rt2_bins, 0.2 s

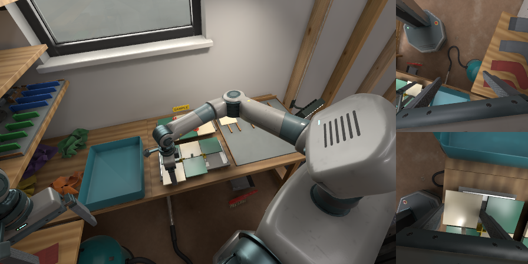R 575 91 49, 1 1 -100, 88 -47 0, 107. L 435 480 315, 0 0 -100, 0 100 0, 128. Base. Camera 88 289 817, 56 -43 -70, -65 -75 -6

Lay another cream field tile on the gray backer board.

0 128 129 127 128 128 128 61 128 128 128 128 128 128 0 128 128 128
